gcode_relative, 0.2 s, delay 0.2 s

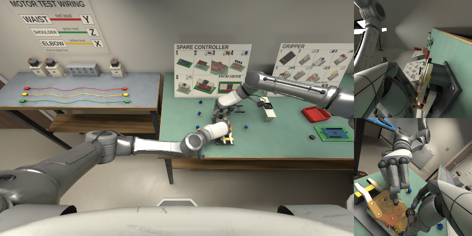R 567 -226 918, -1 4 -100, -15 99 5, 7, tips 17 34 122, 20 67 123, 7 47 78, -11 44 69. L 514 -223 917, 74 -32 -59, -1 88 -48, 0, tips 23 -48 87, 18 -55 135, 7 -47 80, -11 -43 71. Base. Head 0 55. Camera 127 -1 1532, 57 0 -82, 0 -100 0

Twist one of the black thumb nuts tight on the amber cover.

T1 G91 G1 X0.0 Y-1.4 Z-0.5 A-0.2 B-0.2 C-14.8 S0.0
T1 M100 (thumb) 0.0 1.6 -1.3
T1 M100 (index) 0.1 -1.3 -0.7
T1 M100 (middle) 0.0 0.0 -1.8
T1 M100 (ring) 0.0 0.0 -1.0
T2 G91 G1 X-0.4 Y-0.1 Z0.2
T2 M100 (index) 0.2 1.3 0.2
